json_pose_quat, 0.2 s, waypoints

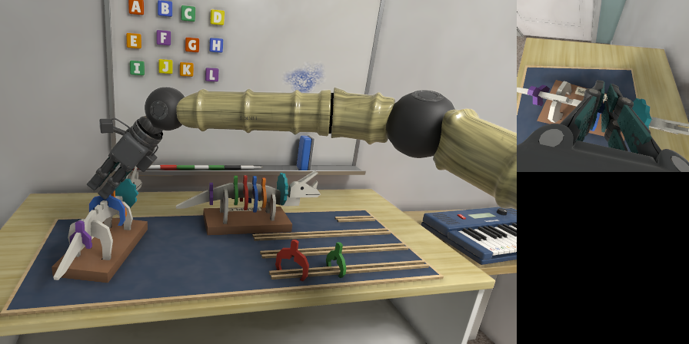R 1002 192 164, 36 51 -78, 82 -57 0, 8. Base. Camera 186 316 485, 79 -51 -33, -52 -85 8
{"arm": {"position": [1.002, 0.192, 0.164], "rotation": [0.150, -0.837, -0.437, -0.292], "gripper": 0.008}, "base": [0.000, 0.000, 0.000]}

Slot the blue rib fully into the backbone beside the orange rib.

{"arm": {"position": [1.003, 0.193, 0.161], "rotation": [0.153, -0.838, -0.437, -0.289], "gripper": 0.000}}
